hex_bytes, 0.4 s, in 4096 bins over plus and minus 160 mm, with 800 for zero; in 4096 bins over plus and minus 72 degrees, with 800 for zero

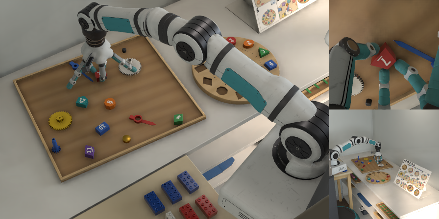R -201 1288 1153, 0 100 0, -34 0 94, 35, tips 0 -25 147, 113 -36 129, 15 21 147, -15 21 147, -111 -36 131. Base. Camera 1316, 1 79 61, 100 -2 0

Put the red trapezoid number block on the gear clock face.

8037FC802800800800ED48008757DA7F280780E7C37A27E283E7A17DE82280481C800800800
